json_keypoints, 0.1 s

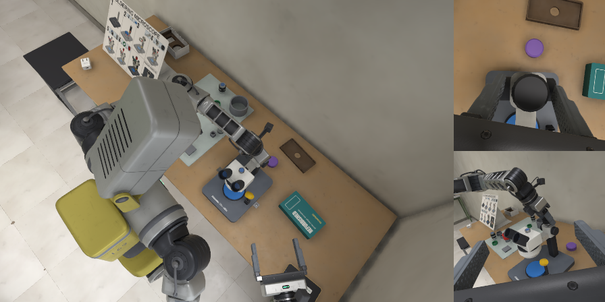R 253 -348 360, 55 83 -7, 83 -56 -1, 110. L 489 -82 212, 44 -4 -90, -10 -99 -1, 60. Base. Camera 45 -296 1170, 33 28 -90, 75 -65 7
{"right": {"points": [186.7, -447.1, 367.8, 199.2, -311.4, 360.2, 307.3, -383.7, 359.3]}, "left": {"points": [436.9, -77.0, 320.1, 485.2, -121.3, 212.0, 493.2, -42.0, 212.4]}, "base": [0.0, 0.0, 0.000]}

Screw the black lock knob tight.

{"right": {"points": [186.9, -447.3, 367.9, 199.4, -311.6, 360.4, 307.4, -383.9, 359.4]}, "left": {"points": [455.2, -78.5, 327.8, 485.5, -121.4, 212.8, 493.6, -42.1, 213.0]}, "base": [0.1, -0.1, 0.000]}
